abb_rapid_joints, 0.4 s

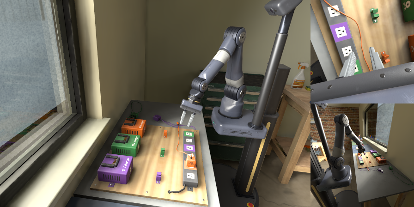R joints -44 25 105 5 26 128, 380 319 147, 26 30 -92, 96 -1 26, 33. Torso joints 538. Base. Camera 447 1289 693, 10 -91 -41, -99 -13 4
MoveAbsJ [-43.8,25.2,105.5,4.9,26.3,128.1], vmax, fine, tool0;
g_MoveTo 33.2;
Set_torso [537.8];
Set_base [0.0,0.0,0.0];

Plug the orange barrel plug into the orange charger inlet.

MoveAbsJ [-34.0,22.6,109.1,-6.6,34.7,126.5], vmax, fine, tool0;
